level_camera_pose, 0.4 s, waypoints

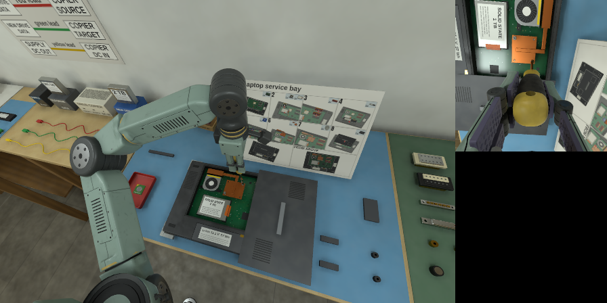R -29 502 295, 0 100 0, 21 0 98, 31. Base. Camera 1562, -10 83 55, 99 12 0
R493625324500600500521500598031 B500500500

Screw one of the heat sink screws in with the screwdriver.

R493625323500600501447499585000
